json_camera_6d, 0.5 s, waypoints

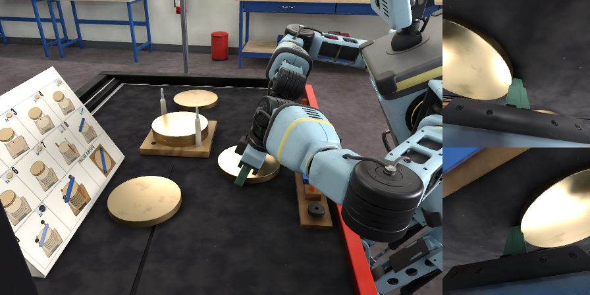R 106 -11 1035, -34 75 57, -30 49 -82, 0. L 48 82 882, -34 75 57, -29 49 -82, 0. Base. Camera 528, -1 -87 -50
{"right": {"position": [0.106, -0.011, 1.035], "rotation": [0.892, 0.448, -0.055, -0.298, 0.492, -0.818], "gripper": 0.000}, "left": {"position": [0.048, 0.082, 0.882], "rotation": [0.893, 0.448, -0.052, -0.293, 0.489, -0.821], "gripper": 0.000}, "base": [0.000, 0.000, 0.000]}

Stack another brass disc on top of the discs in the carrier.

{"right": {"position": [0.105, -0.031, 1.006], "rotation": [0.888, 0.457, -0.051, -0.279, 0.448, -0.849], "gripper": 0.000}, "left": {"position": [0.053, 0.050, 0.880], "rotation": [0.880, 0.472, -0.055, -0.324, 0.511, -0.796], "gripper": 0.000}, "base": [0.000, 0.000, 0.000]}
